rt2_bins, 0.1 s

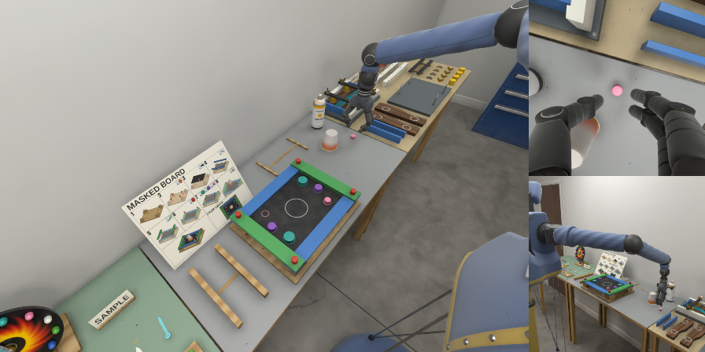R 604 -847 962, 0 1 -100, -100 -4 0, 43, tips 0 -34 176, 15 32 178, -15 32 178. Base. Camera 375 257 1773, 41 -53 -74, -83 -55 -7

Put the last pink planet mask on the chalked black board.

0 128 128 125 128 128 128 185 128 130 128 128 127 128 128 126 128 128 128 128
